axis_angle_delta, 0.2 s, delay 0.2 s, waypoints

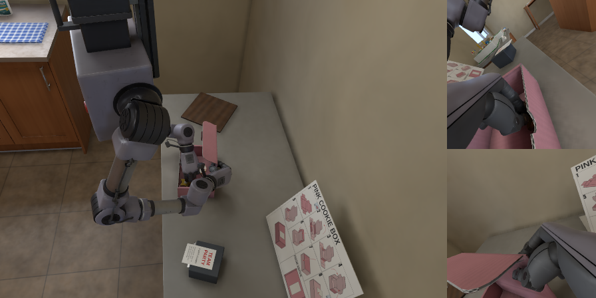R 330 -65 196, 17 87 -46, 97 -22 -5, 2, tips 13 29 124, 20 46 124, 5 46 125, -12 43 56, -28 40 51. L 221 13 29, 4 -9 -100, 13 99 -8, 0, tips 14 -40 123, 21 -51 126, 5 -49 125, -12 -42 61, -27 -39 54. Base. Camera -28 -800 1252, 29 58 -76, 93 -36 8

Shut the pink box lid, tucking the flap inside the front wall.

right position: 0.0 0.0 -0.1; rotation: -0.81 -0.14 0.57 0.3; gripper: 0.0; thumb: 0.2 4.0 -1.9; index: -0.2 -1.8 -1.0; middle: 0.0 -2.1 -1.6; ring: 0.0 0.0 0.0; little: 0.0 -0.1 0.1
left position: 1.6 -0.1 -0.4; rotation: 0.92 -0.39 0.00 0.7; thumb: 0.6 -4.0 -2.3; index: -0.2 2.3 -1.3; middle: 0.0 1.9 -1.3; ring: 0.0 0.0 -0.3; little: 0.0 0.0 0.0
base: 0.0 0.0 0.0
